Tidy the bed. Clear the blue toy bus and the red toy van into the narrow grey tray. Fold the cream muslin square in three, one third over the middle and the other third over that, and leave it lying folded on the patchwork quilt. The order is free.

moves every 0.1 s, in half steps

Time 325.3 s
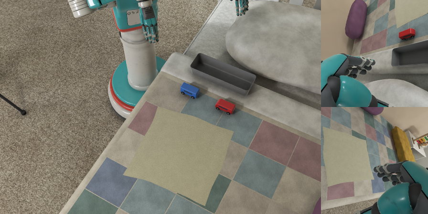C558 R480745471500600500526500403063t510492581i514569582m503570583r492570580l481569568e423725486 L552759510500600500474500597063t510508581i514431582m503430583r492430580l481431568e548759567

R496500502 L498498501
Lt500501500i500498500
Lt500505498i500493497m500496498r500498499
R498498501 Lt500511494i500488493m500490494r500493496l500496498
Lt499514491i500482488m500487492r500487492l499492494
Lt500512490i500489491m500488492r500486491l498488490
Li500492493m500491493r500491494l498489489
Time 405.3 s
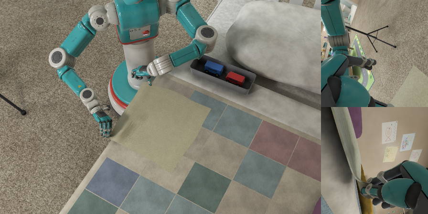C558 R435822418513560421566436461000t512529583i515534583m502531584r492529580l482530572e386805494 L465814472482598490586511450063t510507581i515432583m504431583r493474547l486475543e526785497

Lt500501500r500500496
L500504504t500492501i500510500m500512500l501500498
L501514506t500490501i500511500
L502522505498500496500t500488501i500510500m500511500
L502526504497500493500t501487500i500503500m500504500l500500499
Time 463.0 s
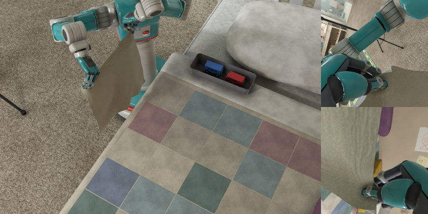C558 R430749421469579447586500449000t510529583i515535584m503531583r491528580l482530572e403750484 L462748474491598485586501449000t512470583i515465582m504469583r493472537l485473534e501746501

hold
hold
R501522502 L503522503
R503546501 L505546502
R505566498 L509566500
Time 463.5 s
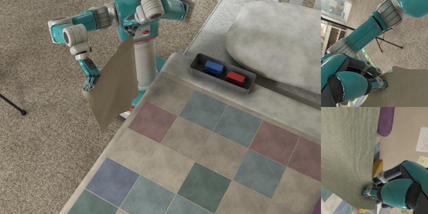C558 R431753421469579447586500449000t510529583i515535584m503531583r491528580l482530572e400753484 L462752474491598485586500449000t511470583i515465582m504469583r493472537l485473534e505749499

R513572494 L514574498
R532562484e505518487 L532564488
R551548473i495472481 L551548477
R564538467497500497500 L564536471499498498500
R565536464494500492500 L567534468498498495500e523516503
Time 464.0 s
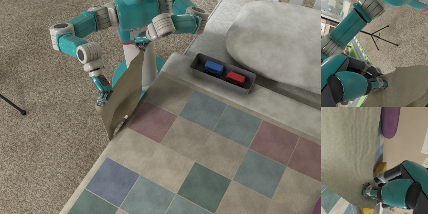C558 R440768415470579447586499449000t510529583i515535584m503531583r491528580l482530572e402757480 L471767469491598485586500450000t512470583i515465582m504469583r493472537l485473534e516759497

R561540466491500484500 L565540469496500491500
R559546469486500478500 L561544470495500489500
R557550470485500476500 L559548471495500489500
R557550470485500476500 L560550473495500489500
R555550471485500476500 L558550474494498487500
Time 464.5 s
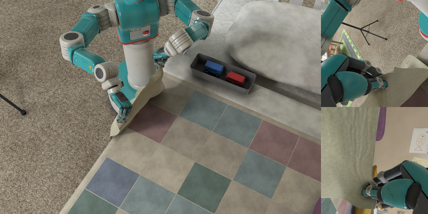C558 R456779406484577438584478450000t511529583i515535584m503530583r491528580l482530572e409764474 L487778459498598480586492449000t512470583i515465582m504469583r493472537l485473534e521764497

R555552471484500474500 L558550474492498488500
R555552471486500473500 L558548472492500488500
R557552470487500475500 L560550473494500487500
R557552470485500476500 L558550474494500487500
R554552474485500476500 L557548475495500489500
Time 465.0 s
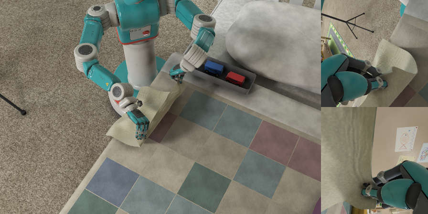C558 R471792397500570429576454455000t511529583i515535584m503530583r491528580l482530572e420775470 L502791451508596475585480450000t512470583i515464582m504468583r493472537l485473534e522769496

R543546479488500479500 L547540479496498491500
R531536486491500484500 L536530486496498491500
R516520497494500492500 L521518497
R504510505
hold
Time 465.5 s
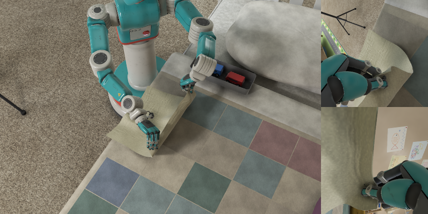C558 R479799393508565424571443459000t511529583i515535584m503529583r491528580l482530572e431783470 L510797446512595472584475451000t512470583i516464582m504468583r493472537l485473534e520770495

R496502506
hold
hold
hold
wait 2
R483482516504500509500 L485482515503500503500
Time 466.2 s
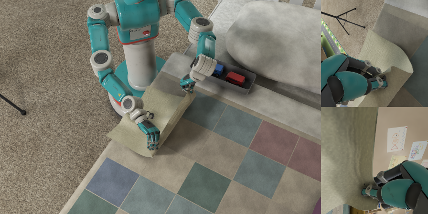C558 R479799392508565424571443459000t511529583i515535584m503529583r491528580l482530572e432783470 L510797446513595472584475451000t512470583i516464582m504468583r493472537l485473534e520770495

R469462525510500517500 L469464523505500506500
R455448531516500526500 L456448528507500510500
R449442534518500531500 L449440534508500512500
R446436535519500533500 L446436535508500514500
R446434537520500535500 L446436535508498514500e486472502
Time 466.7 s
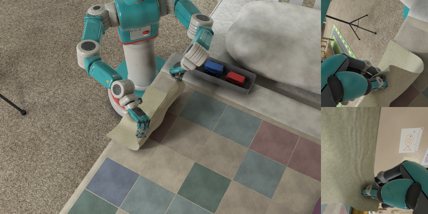C558 R468785399492574433581466452000t511529583i515535584m503530583r491528580l482530572e421768471 L499784452503597478585486450000t511470583i515464582m504469583r493472537l485473534e519766496

R448434536520500535500i495472481 L447436533508498514500
R448434536519500533500 L447436533508500514500
R446436537518500529500e501458517 L444438536508500514500
R445440538514500527500 L444440536507500510500
R445442538 L442444537
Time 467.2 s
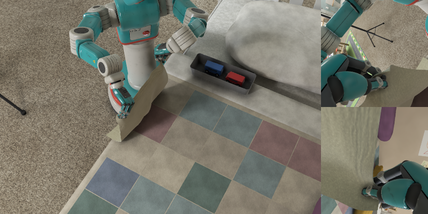C558 R454769408471579446586497449000t511530582i515536584m503530583r491528580l482530572e417756476 L485768460492598484586499450000t512470583i515464582m504470582r493472537l485473534e515759496

R442446537502500505500 L442448537501500502500
R439450536 L442450537m497519483
R439450536 L442450537
R440450538 L441452539
R442450537 L445454538
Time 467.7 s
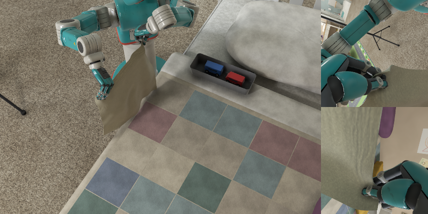C558 R439756417469579447586499449000t511530582i515536584m503530583r491528580l482530572e406751481 L469754469491598485586500450000t512470583i515464582m504470582r493472537l485473534e506751498

R452458530 L453460532e458470514
R464470523 L465470524e467474515
R481484515 L483484516e482486508
R494494507
hold
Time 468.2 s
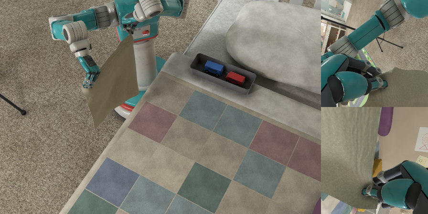C558 R431749422469579447586500449000t511530582i515536584m503530583r491528580l482530572e402750485 L461748474491598485586500450000t512470583i515464582m504470582r493472537l485473534e500745501

hold
hold
hold
hold
hold
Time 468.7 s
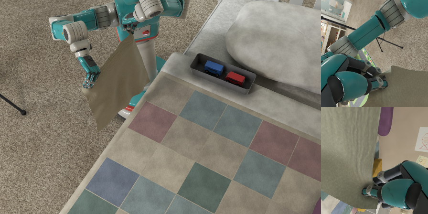C558 R431749421469579447586500449000t511530582i515536584m503530583r491528580l482530572e402750485 L461748473491598485586500450000t512470583i515464582m504470582r493472537l485473534e500745501

hold
hold
hold
hold
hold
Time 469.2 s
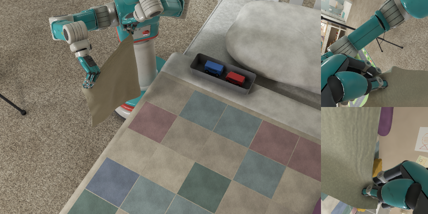C558 R431749421469579447586500449000t511530582i515536584m503530583r491528580l482530572e402750485 L461748473491598485586500450000t512470583i515464582m504470582r493472537l485473534e500745501

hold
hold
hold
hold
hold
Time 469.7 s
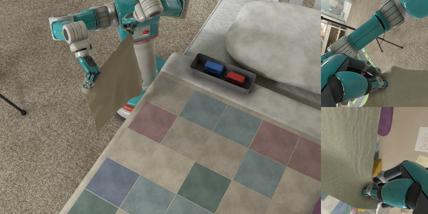C558 R431749421469579447586500449000t511530582i515536584m503530583r491528580l482530572e402750485 L461748473491598485586500450000t512470583i515464582m504470582r493472537l485473534e500745501

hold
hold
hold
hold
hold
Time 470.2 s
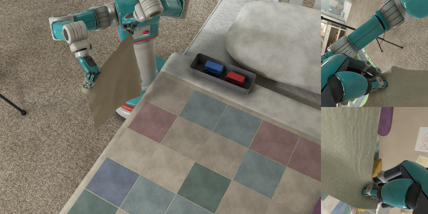C558 R431749421469579447586500449000t511530582i515536584m503530583r491528580l482530572e402750485 L461748473491598485586500450000t512470583i515464582m504470582r493472537l485473534e500745501

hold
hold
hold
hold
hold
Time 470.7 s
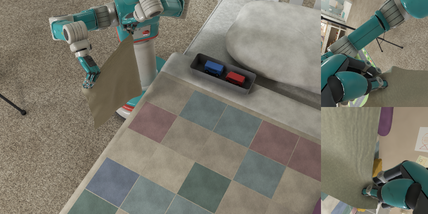C558 R431749421469579447586500449000t511530582i515536584m503530583r491528580l482530572e402750485 L461748473491598485586500450000t512470583i515464582m504470582r493472537l485473534e500745501

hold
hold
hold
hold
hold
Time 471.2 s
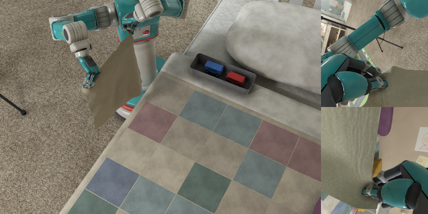C558 R431749421469579447586500449000t511530582i515536584m503530583r491528580l482530572e402750485 L461748473491598485586500450000t512470583i515464582m504470582r493472537l485473534e500745501

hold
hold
R502512504 L502512504502500499500
R500524504 L499526503505500498500
R500536504 L499538503509500496500
R501542506 L499542503511500495500
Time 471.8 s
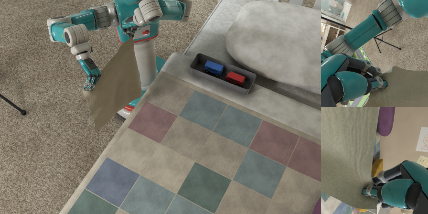C558 R431754422469579447586500449000t511530582i515536584m503530583r491528580l482530572e399752485 L461753473493599489586500450000t512470582i515464582m504470582r493472537l485473534e502748499

R501546508 L499546503510500493500e514522487
R501544506 L499544503508498494500m497518484e516520491
R501536506 L499538503507498497500
R502528504 L501528502505500498500
R502516504 L502516504
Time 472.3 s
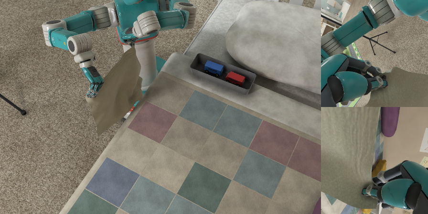C558 R431764422469579447586500449000t511530582i515536584m503530583r491528580l482530572e394757485 L461763473498600496587500450000t512469582i516464582m504472581r493472537l485473534e506753497

L502504504502500499500
hold
hold
hold
hold
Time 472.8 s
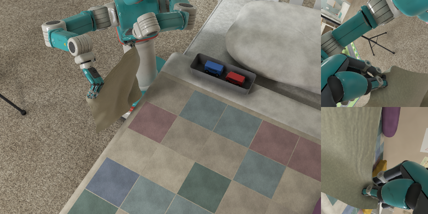C558 R431765423469579447586500449000t511530582i515536584m503530583r491528580l482530572e393757485 L461764473498600497587500450000t512469582i516464582m504472581r493472537l485473534e506753497

hold
hold
hold
hold
hold
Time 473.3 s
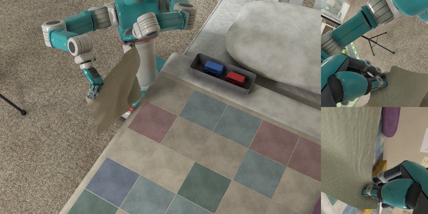C558 R431765423469579447586500449000t511530582i515536584m503530583r491528580l482530572e393757485 L461764473498600497587500450000t512469582i516464582m504472581r493472537l485473534e506753497

hold
hold
hold
hold
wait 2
R503516501e500502500 L503518503
